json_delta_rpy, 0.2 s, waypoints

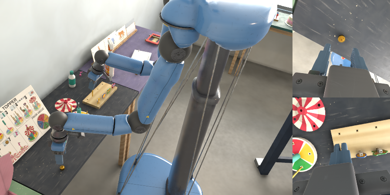R 459 -204 116, 25 -9 -97, -31 -95 0, 3. L 482 291 92, 2 -3 -100, 9 -100 3, 46. Base. Camera 162 1113 1141, -1 -78 -62, -99 -8 12

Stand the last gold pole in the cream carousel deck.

{"right": {"position": {"x": 8.7, "y": 51.1, "z": -2.3}, "rotation": {"roll": 0.5, "pitch": 0.2, "yaw": 0.0}, "grip": 0.00}, "left": {"position": {"x": 0.0, "y": 0.1, "z": -0.1}}, "base": {"forward": -0.1, "left": 0.0, "turn_left": 0.0}}
